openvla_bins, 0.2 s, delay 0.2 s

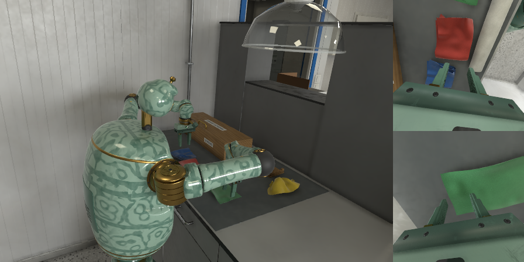R 151 282 1297, -6 93 36, -47 -35 81, 54. L -69 70 1563, -4 94 34, -87 13 -47, 44. Base. Camera 1644, 5 -94 -34

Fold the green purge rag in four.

128 129 129 128 128 128 124 128 128 128 128 128 128 102 128 128 128
